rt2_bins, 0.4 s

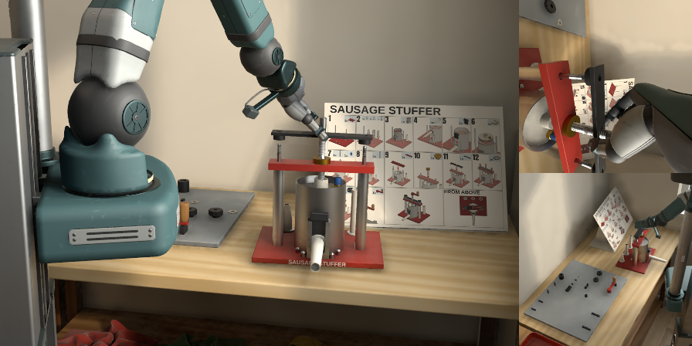R 468 330 1106, 68 -9 -73, 11 99 -2, 15, tips 16 26 124, 15 67 125, 7 45 63. Base. Camera 63 -1047 1391, 19 95 -25, 98 -20 1

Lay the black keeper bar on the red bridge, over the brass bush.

0 128 128 129 123 128 132 255 128 128 128 128 128 128 128 128 128 128 128 128
